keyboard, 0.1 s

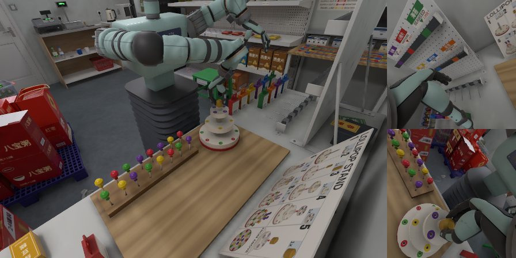R 78 375 665, 23 96 -13, -84 26 47, 21, tips 12 21 104, 18 55 105, 3 55 105. L 235 220 805, 0 100 0, -96 0 28, 81, tips 13 10 103, 18 -89 104, 3 -90 105. Base. Camera 577, -4 61 79, 100 7 0

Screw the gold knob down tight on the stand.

R> e12 x15
